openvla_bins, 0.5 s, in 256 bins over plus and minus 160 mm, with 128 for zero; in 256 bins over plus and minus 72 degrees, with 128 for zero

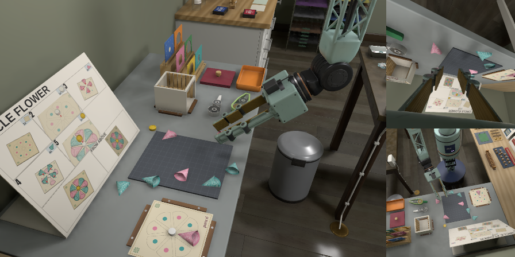R 90 4 950, -82 47 34, 3 62 -78, 50. Camera 666, 1 -78 -62

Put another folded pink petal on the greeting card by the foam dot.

139 105 163 129 123 124 72
